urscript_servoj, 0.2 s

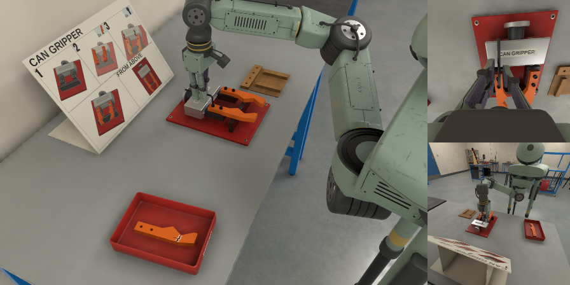R joints 62 111 -80 94 112 -98 26, 721 -103 99, 0 -1 -100, 15 -99 1, 16. Torso joints 590. Base. Camera 184 507 712, 45 -55 -71, -79 -62 -2
servoj([1.0864, 1.9363, -1.3945, 1.6426, 1.9469, -1.7110, 0.4618])
rq_move(221)
set_torso([0.590])
set_base([0.000, 0.000, 0.0000])

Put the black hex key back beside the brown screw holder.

servoj([1.0887, 1.9351, -1.3925, 1.6450, 1.9470, -1.7115, 0.4560])
set_base([0.000, 0.000, 0.0003])
